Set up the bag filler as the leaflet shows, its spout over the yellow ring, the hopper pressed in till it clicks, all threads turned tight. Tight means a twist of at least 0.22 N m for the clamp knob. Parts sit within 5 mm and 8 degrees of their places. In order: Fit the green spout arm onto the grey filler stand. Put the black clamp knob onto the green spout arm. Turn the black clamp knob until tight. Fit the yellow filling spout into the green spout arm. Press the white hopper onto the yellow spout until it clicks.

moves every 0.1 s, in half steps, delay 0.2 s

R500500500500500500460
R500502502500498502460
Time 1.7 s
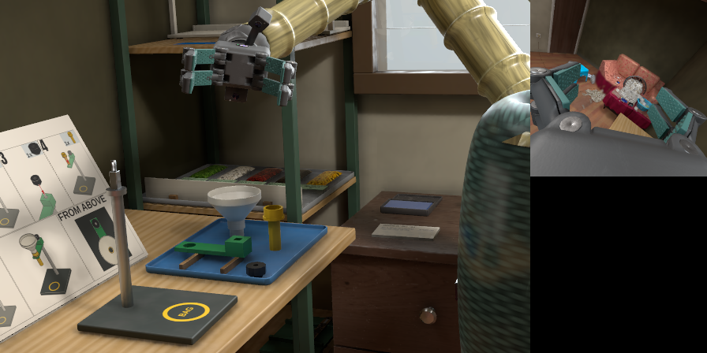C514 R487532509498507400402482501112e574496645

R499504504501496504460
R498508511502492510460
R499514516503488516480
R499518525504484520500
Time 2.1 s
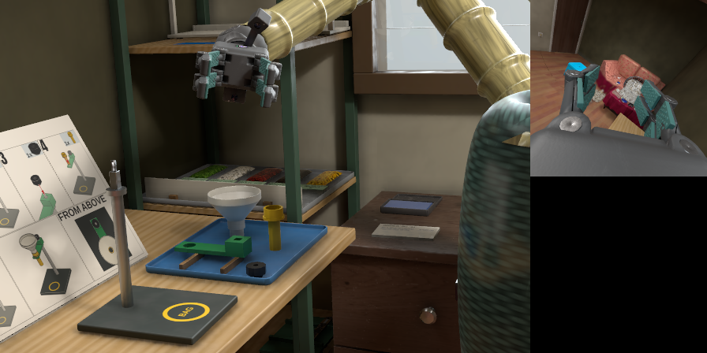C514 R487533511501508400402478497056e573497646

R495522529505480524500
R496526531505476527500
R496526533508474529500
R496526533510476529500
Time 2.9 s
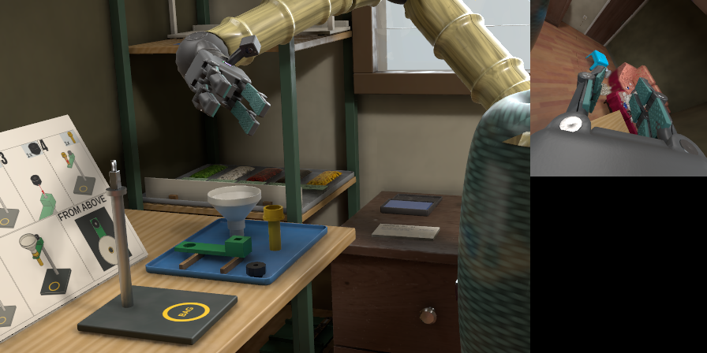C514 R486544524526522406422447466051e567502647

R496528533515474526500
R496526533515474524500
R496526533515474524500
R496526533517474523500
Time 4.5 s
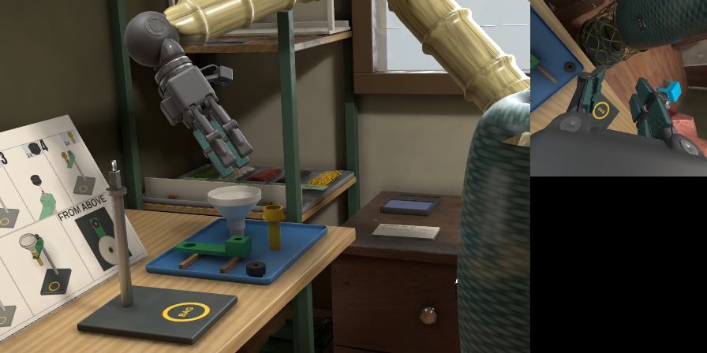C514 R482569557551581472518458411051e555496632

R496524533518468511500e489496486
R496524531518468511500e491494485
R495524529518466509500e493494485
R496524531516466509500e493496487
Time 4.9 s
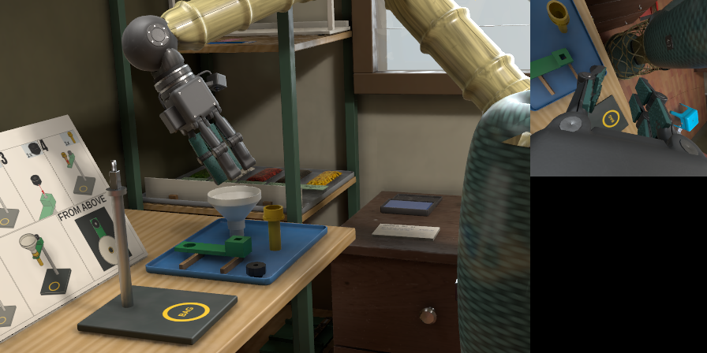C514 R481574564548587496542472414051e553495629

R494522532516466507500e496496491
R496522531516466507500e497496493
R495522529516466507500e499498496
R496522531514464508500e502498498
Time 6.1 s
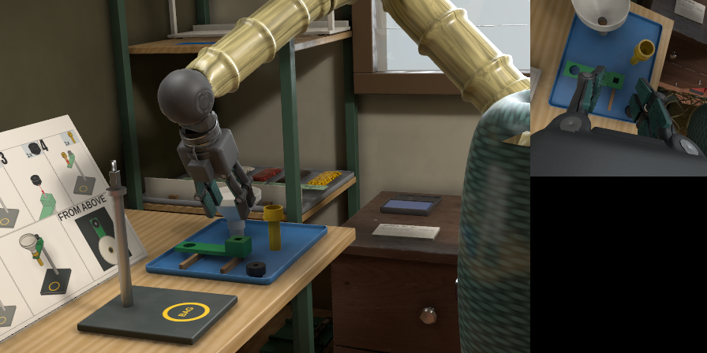C514 R479596585521587546591500460051e551498630

hold
hold
R500502500
R503508504
R503514507
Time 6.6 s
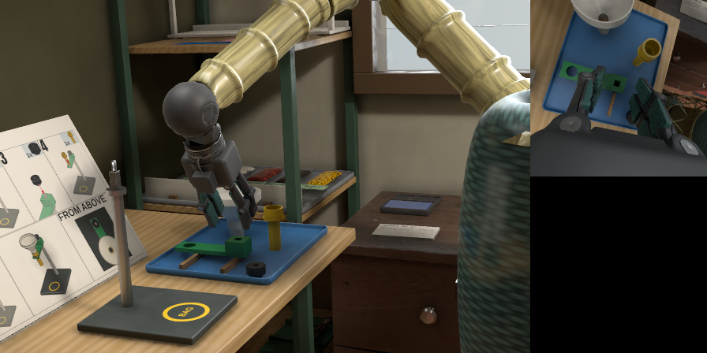C514 R479599586520586546592500460051e551499631

R507526515500502500500
R510538519
R510538519e498518519
R507532517e499518518
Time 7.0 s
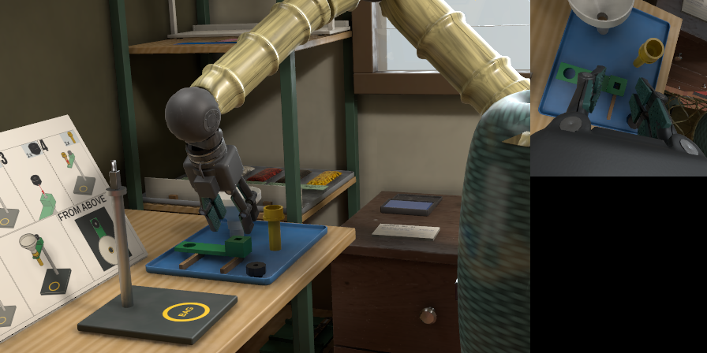C514 R480603589521586546591500459051e551500633

R507524513500500502500e500512512
R503516507
hold
R500502500
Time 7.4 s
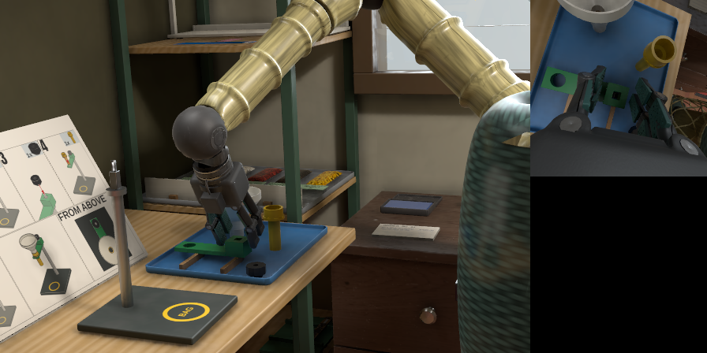C514 R482610592520586546591501459051e551503636

R500500500500500500460
R500500500500500500460
R500500500500500500460
R500500500500500500465
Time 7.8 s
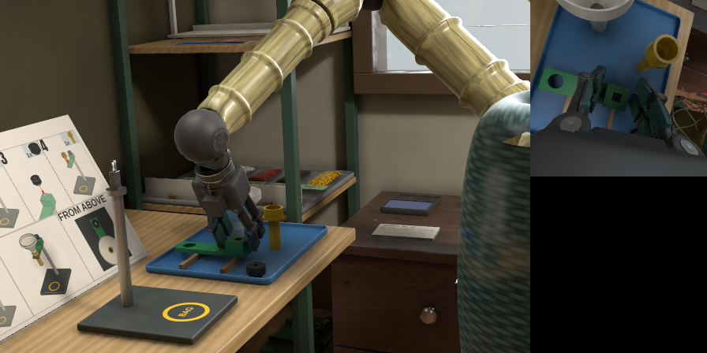C514 R482610592520587546591501459042e551503636

hold
hold
R500490500
R500476500
R502454498
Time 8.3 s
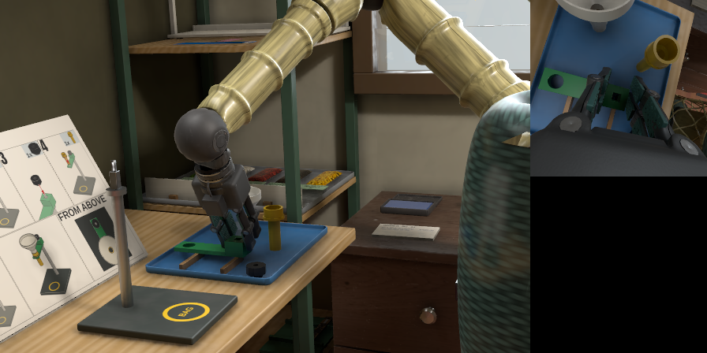C514 R482610593520587546591501459035e551503636

R500434498500502500500e526478497
R499414496500504500500e530474496
R497404494500508500500e530468488
R491412487500520500500e515470475
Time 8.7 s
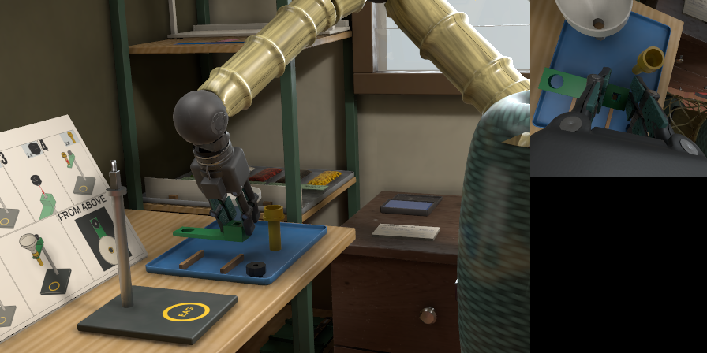C514 R482599592520587545591501458035e557498635

R488430482502532498500e500476467
R484454479502536498500e485484466
R484472479500536500500e482490471
R486480478500536500500e481494473
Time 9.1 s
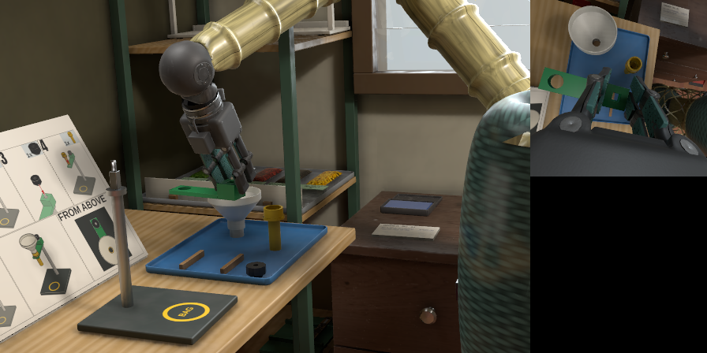C514 R480581589528587541582500443035e558493629

R486482478500538500500e481496475
R483482477500536500500e483496477
R485482476500536500500e486496478
R486482478500536500500e488496480
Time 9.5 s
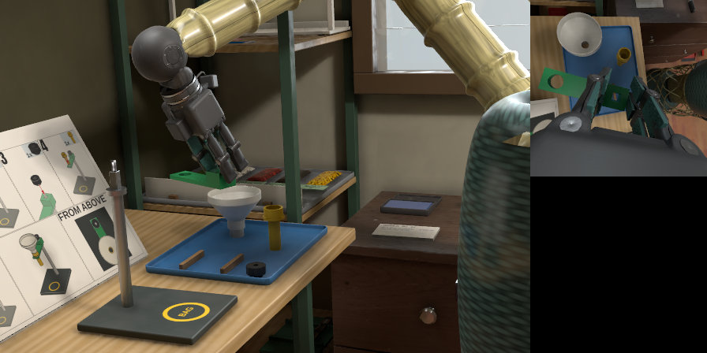C514 R477576584539587531562500422035e554491624

R484482479500536500500e488496480
R484482479500538500500e490496481
R486482478500538500500e493494483
R486480478500536500500e493494483
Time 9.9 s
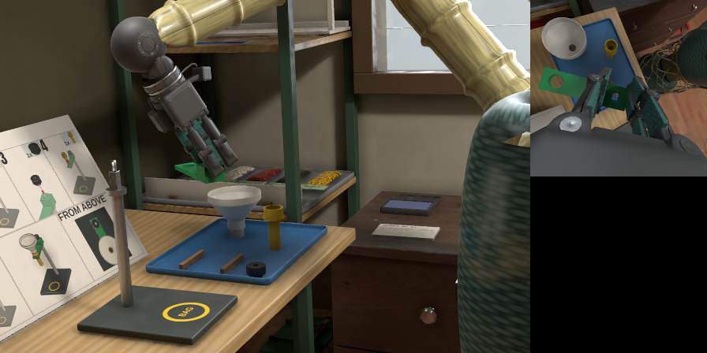C514 R473572580546587519538500408035e551491619

R483480477500536502500e495496485
R483482477500538502500
R486482478500538500500
R484482479500536500500
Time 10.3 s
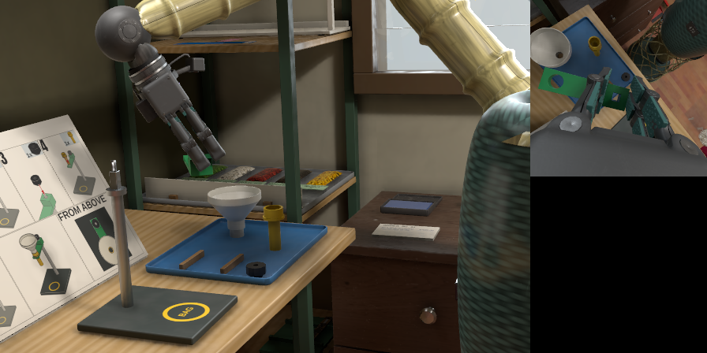C514 R470568575549587506510501401035e550489615

R483482477500536500500
R484480479500536500500
R486480478500536500500e503494495
R485482476498538500500
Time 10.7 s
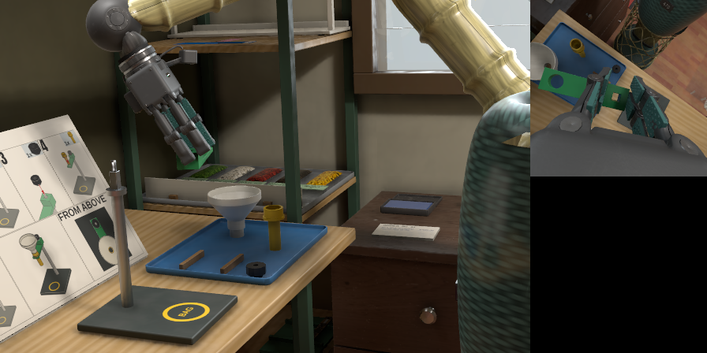C514 R466564570549587491482501402035e550488612

R484484479498538500500
R484482479500536500500
R483480477500536500500
R483480477500538502500
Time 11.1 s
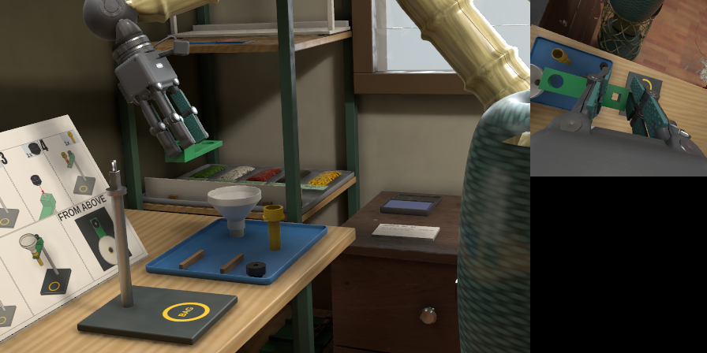C514 R462560565544587478455500411035e551486610

R484480479500536502500
R484482479500536500500
R481482477500538500500e513488493
R483480477500538500500e515488491
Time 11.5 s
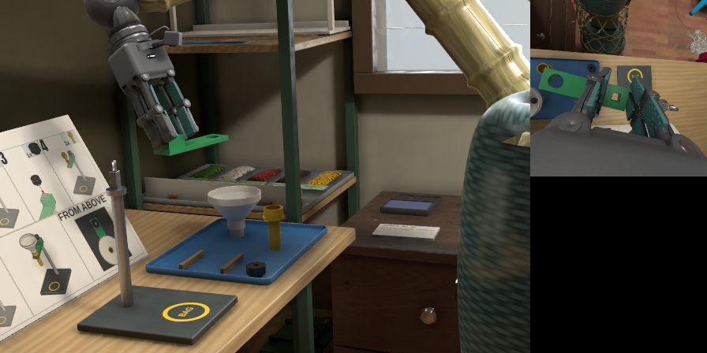C514 R459556561537587468434500425035e553483607

R483478477498536500500
R481476475498536500500
R481476475500536500500
R481478477500536500500
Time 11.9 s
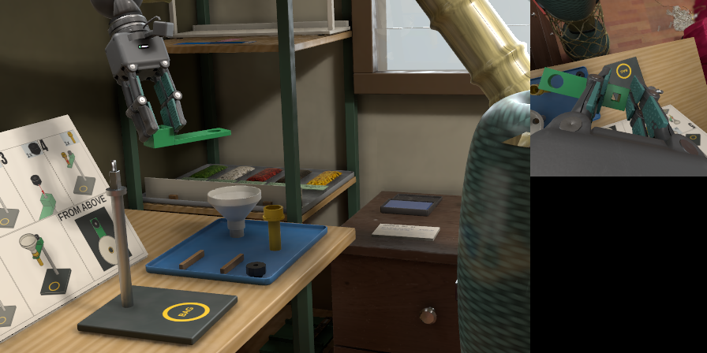C514 R455551555525587457414500450035e557479603

R483478477500538500500
R484480479500538500500
R484480479500536502500
R482482479500536500500
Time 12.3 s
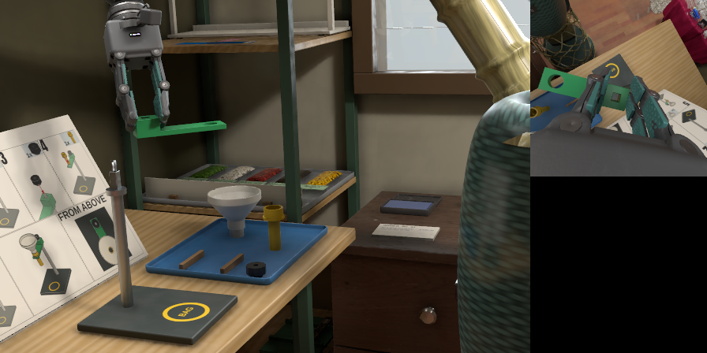C514 R451547550512587452403501476035e561475597

R482482479500538500500
R484482479500538500500
R484482479500536502500
R481492477500536502500e517484460
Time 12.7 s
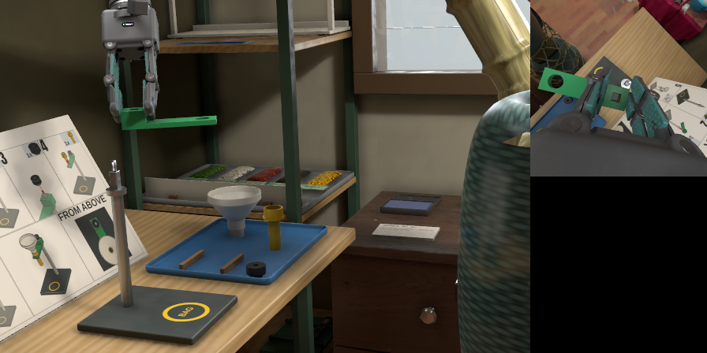C514 R446543545498587450400501505035e566470589

R477506474500534500500e509488460
R476524470500526500500e495494462
R478538472500518500500
R484538479500510500500
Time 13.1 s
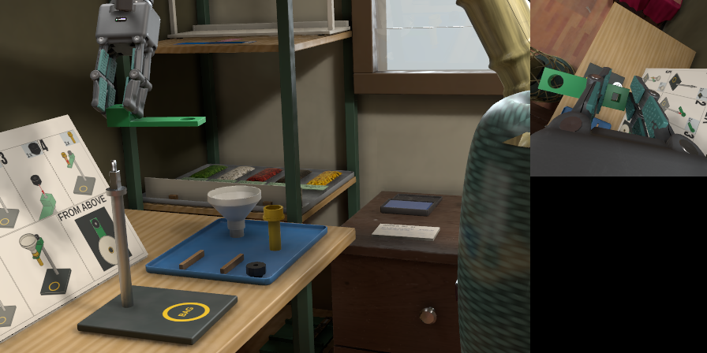C514 R443542540486587452404500528035e568468582

R492526489
R497512496
hold
hold
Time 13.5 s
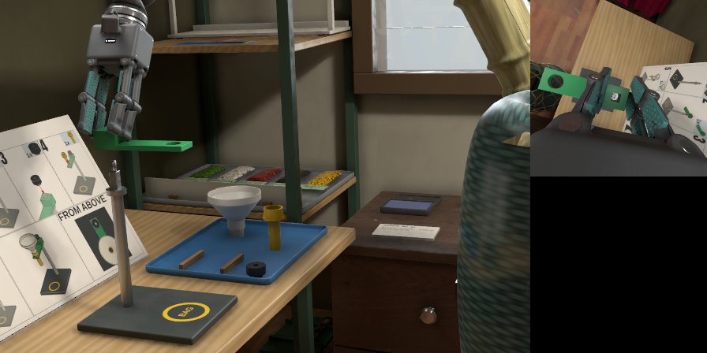C514 R439549536482587453407500536035e565468578

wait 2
R500500500
R500504500500502500500
R500508500
R502510500
R502510502
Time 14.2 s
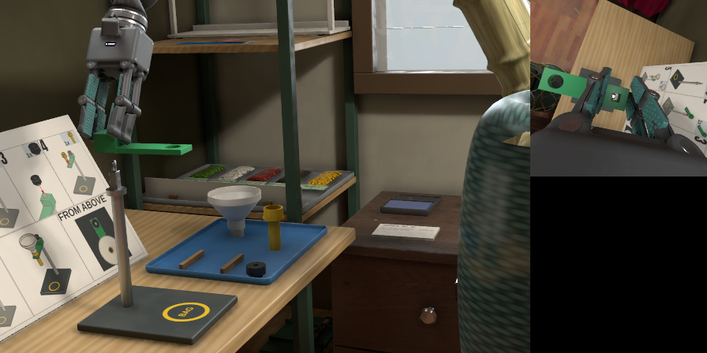C514 R439550536482587453407500537035e565468577

R500510502
R500510500
R500510498
R500510498
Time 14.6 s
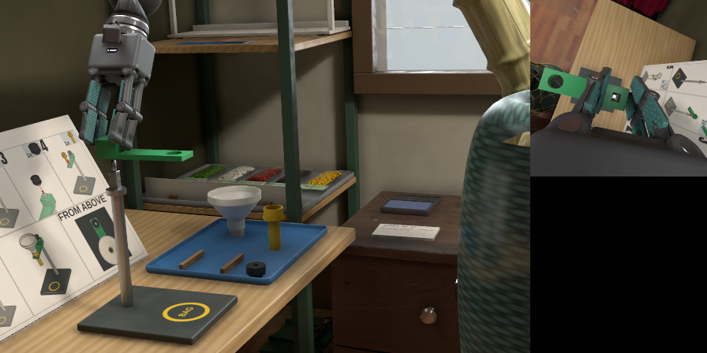C514 R439553536482587453407500537035e564468578

R500510500
R500512500
R500510500
R500510500
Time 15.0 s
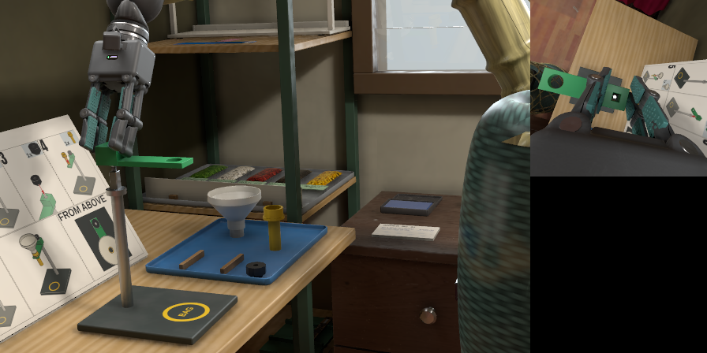C514 R439555536482587453407500537035e564469578

R502510500
R502512500
R500512500
R500510500
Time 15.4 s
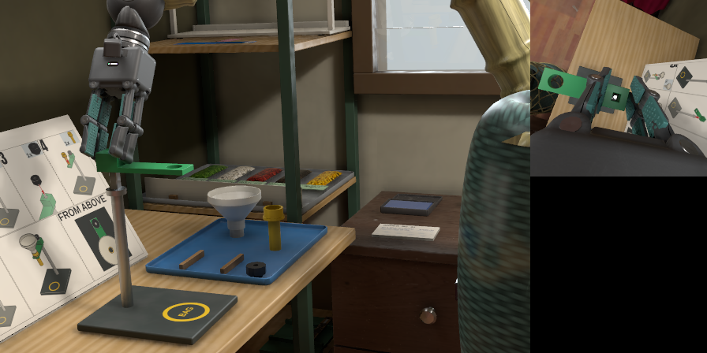C514 R439557536482587453407500537035e563469578

R500510500
R500510500
R500510500
R500510500
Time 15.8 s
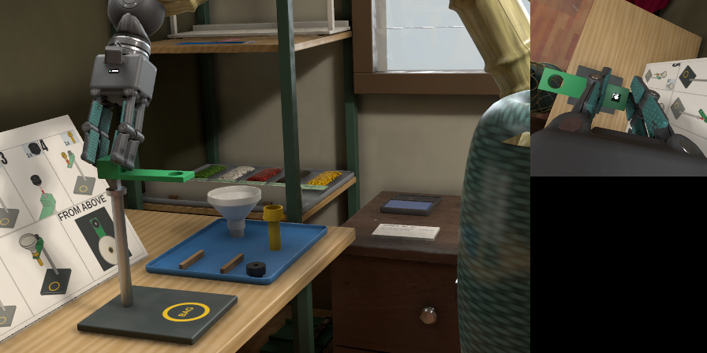C514 R439560536482587453407500537035e562470579

R500510500
R500510500
R502512500
R502512500
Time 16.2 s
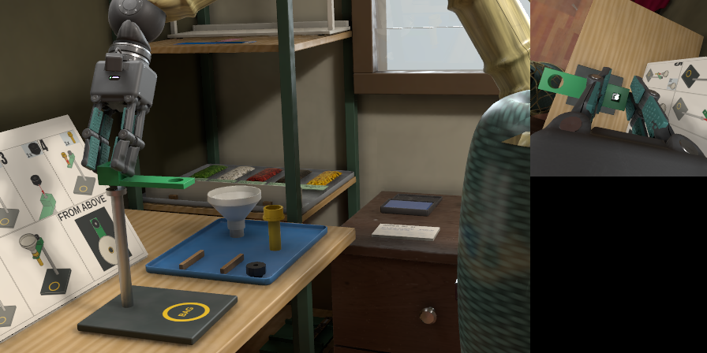C514 R439563536482587453407500537035e561470579

R500508500
hold
hold
R500502500500500500519
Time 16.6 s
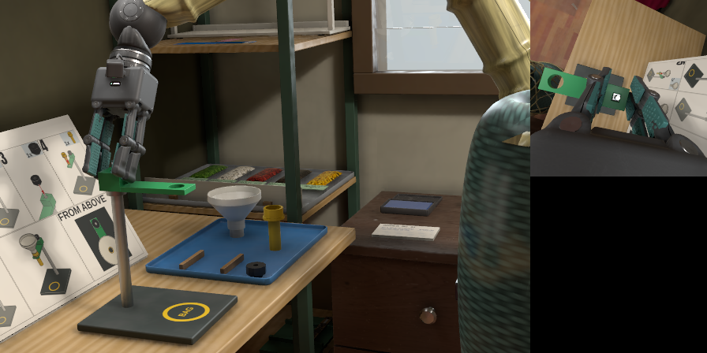C514 R439564536482587453407500537035e561470579

R500500500
hold
hold
hold
